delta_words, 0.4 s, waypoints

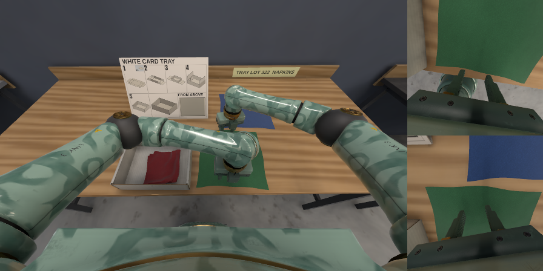R 111 520 393, -2 100 0, 97 2 23, 45. L 89 499 169, -1 100 -1, 100 1 -4, 46. Base. Head 0 54. Camera 570, 0 81 58, 100 0 0

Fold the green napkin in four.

R right 18 down 14 away 18 cw 15 close 1 L right 24 down 33 away 3 tipaway 0 B500500500
